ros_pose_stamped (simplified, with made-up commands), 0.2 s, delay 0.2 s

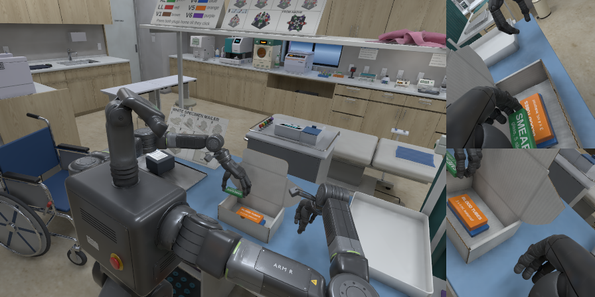R 409 -364 150, -15 12 -98, 90 42 -9, 34, tips 15 22 124, 21 71 125, 4 71 125, -12 72 122, -27 74 109. L 461 -64 135, -7 -4 -100, -18 98 -3, 79, tips 15 -2 125, 21 -95 126, 4 -98 125, -13 -92 122, -27 -93 107. Base. Camera -328 -502 788, 75 48 -45, 56 -83 4
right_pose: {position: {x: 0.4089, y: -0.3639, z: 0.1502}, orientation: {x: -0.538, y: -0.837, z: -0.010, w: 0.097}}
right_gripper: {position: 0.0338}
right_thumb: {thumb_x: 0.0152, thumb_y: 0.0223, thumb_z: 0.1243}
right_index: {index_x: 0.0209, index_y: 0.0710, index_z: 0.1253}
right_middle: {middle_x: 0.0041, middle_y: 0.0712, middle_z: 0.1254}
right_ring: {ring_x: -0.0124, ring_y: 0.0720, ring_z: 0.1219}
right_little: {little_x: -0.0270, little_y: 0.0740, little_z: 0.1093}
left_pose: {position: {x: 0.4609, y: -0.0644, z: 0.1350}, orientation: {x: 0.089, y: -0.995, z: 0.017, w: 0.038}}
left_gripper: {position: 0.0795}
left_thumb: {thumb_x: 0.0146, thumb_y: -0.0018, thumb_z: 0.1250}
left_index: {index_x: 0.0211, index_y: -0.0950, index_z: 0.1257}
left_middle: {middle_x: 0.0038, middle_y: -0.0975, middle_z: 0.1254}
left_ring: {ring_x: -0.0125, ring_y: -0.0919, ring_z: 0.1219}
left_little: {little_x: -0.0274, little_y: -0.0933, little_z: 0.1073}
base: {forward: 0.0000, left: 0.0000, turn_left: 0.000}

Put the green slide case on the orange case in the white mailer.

right_pose: {position: {x: 0.4089, y: -0.3641, z: 0.1503}, orientation: {x: -0.538, y: -0.838, z: -0.010, w: 0.097}}
right_gripper: {position: 0.0336}
right_thumb: {thumb_x: 0.0150, thumb_y: 0.0221, thumb_z: 0.1242}
right_index: {index_x: 0.0214, index_y: 0.0702, index_z: 0.1253}
right_middle: {middle_x: 0.0041, middle_y: 0.0711, middle_z: 0.1261}
right_ring: {ring_x: -0.0124, ring_y: 0.0722, ring_z: 0.1212}
right_little: {little_x: -0.0271, little_y: 0.0743, little_z: 0.1093}
left_pose: {position: {x: 0.4725, y: -0.1375, z: 0.0980}, orientation: {x: 0.066, y: -0.997, z: 0.018, w: 0.035}}
left_gripper: {position: 0.0646}
left_thumb: {thumb_x: 0.0159, thumb_y: -0.0258, thumb_z: 0.1249}
left_index: {index_x: 0.0203, index_y: -0.0808, index_z: 0.1265}
left_middle: {middle_x: 0.0040, middle_y: -0.0883, middle_z: 0.1255}
left_ring: {ring_x: -0.0126, ring_y: -0.0917, ring_z: 0.1219}
left_little: {little_x: -0.0275, little_y: -0.0933, little_z: 0.1073}
base: {forward: 0.0001, left: 0.0001, turn_left: 0.000}
